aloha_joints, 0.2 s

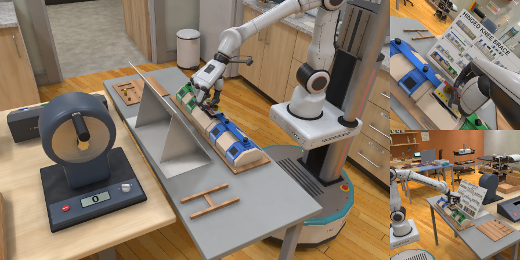R joints 13 -4 122 28 39 -67, 573 -21 92, 3 3 -100, 95 30 4, 0, tips 25 52 154, 26 81 157, 9 64 89, -14 61 79, -31 59 72. Torso joints 321. Base. Camera 1107 1013 825, -34 -73 -59, -91 41 2
[0.231, -0.072, 2.133, 0.494, 0.674, -1.175, 0.00, 0.025, 0.052, 0.154, 0.026, 0.081, 0.157, 0.009, 0.064, 0.089, -0.014, 0.061, 0.079, -0.031, 0.059, 0.072, 0.321, 0.000, 0.000, 0.000]

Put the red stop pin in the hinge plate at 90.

[0.231, -0.073, 2.134, 0.493, 0.672, -1.174, 0.00, 0.025, 0.051, 0.154, 0.026, 0.081, 0.157, 0.009, 0.064, 0.089, -0.015, 0.060, 0.080, -0.030, 0.059, 0.072, 0.321, 0.000, 0.000, 0.000]
